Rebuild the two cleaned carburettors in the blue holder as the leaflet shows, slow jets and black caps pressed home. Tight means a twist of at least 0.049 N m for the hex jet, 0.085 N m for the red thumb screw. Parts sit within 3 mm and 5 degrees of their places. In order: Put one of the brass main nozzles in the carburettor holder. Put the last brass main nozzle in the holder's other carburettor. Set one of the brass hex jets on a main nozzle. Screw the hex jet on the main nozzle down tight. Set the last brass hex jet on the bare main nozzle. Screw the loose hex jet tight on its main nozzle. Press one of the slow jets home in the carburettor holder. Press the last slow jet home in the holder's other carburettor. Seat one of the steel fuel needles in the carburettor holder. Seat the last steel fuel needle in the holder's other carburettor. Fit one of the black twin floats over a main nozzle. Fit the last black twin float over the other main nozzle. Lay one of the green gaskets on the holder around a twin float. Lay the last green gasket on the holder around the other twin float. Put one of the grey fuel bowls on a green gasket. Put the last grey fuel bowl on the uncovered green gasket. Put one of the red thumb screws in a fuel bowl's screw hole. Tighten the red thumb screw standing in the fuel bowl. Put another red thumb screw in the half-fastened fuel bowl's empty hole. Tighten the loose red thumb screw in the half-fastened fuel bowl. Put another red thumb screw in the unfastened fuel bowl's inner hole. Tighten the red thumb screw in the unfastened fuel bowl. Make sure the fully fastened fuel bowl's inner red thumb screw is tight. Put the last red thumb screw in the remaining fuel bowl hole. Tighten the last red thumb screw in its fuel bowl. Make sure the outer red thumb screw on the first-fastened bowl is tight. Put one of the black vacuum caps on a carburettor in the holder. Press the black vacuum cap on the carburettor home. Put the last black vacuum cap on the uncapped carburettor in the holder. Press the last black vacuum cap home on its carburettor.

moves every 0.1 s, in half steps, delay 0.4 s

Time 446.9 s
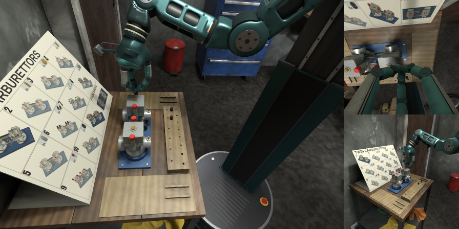C546 R477589368500600500567500575000t500492652i506504651m493504652e552543367

hold
hold
R498512499500502500500
hold
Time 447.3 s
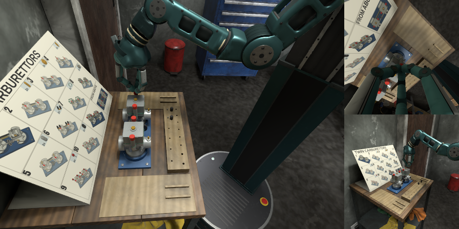C546 R477590368500600500599500511000t500492652i506504651m493504652e558547361

Rm505497498
R498510499
R500498500
R500488500500494500500
R498486499500456500500
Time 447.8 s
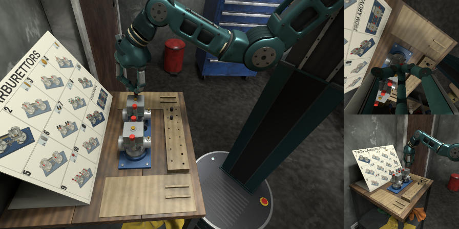C546 R478590368499600500600501509000t500492652i506504651m493504652e559547361

R500490500500412500500
R501496503500386500500
R499498502499380502500
R497498501499380502500
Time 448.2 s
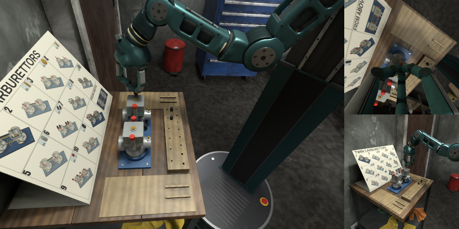C546 R477588368500600500599500513000t500492652i507504652m493504653e558547362

R496500500500380500500
R496500500500382500500
R498502499498388499500
R501512498498428499500
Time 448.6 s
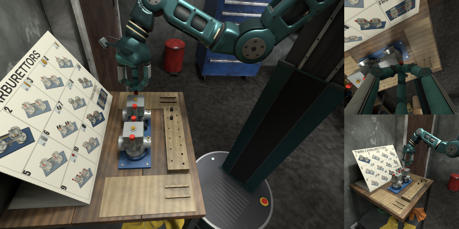C546 R478588368500600500561500579000t500492652i507504652m493504653e550542367

R501522498498478499500
R502520501500542500500t500504499m505497497
R502514501502590501500i497498499
R500514500501616498500
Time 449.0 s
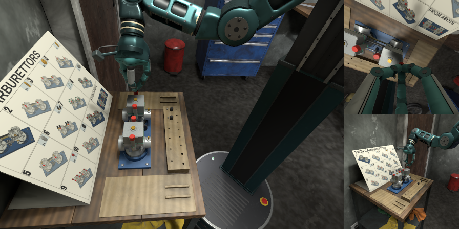C546 R477588368500600500487500599000t500492652i507504652m493504653e539533370

R500514500499622497500t500506497i493496497m509495495
R500514500498622499500t500508496i490494495m512493493
R503514499500622500500t500509495i489494494m513492492
R501514498500622500500t500510495i489493494m515492492
